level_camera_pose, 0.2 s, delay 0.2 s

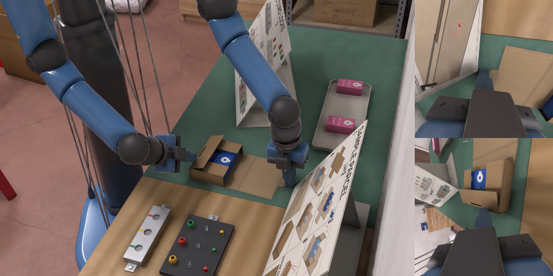R -107 963 1060, 53 65 54, -6 67 -74, 0. L 154 999 989, 9 99 -5, -90 10 43, 0. Base. Camera 1012, -4 65 76, 100 6 0
R473741515553565554494567426000 L539750497509599495410510543000 B500500500

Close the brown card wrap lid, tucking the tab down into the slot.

R473742515552566554492566426000 L539751497509599496410510542000
